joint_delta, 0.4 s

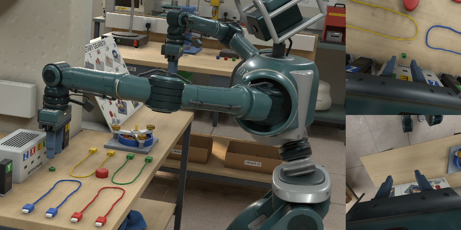R joints 119 56 -96 113 -68 101 -123, 386 -237 173, 0 0 -100, -1 100 0, 60. L joints 101 44 -103 61 -81 89 -164, 578 368 55, 0 1 -100, 0 100 1, 39. Torso joints 311. Base. Camera 38 1747 574, 16 -95 -26, -98 -19 9

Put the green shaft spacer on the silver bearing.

L495500499501499494500500 B500500500
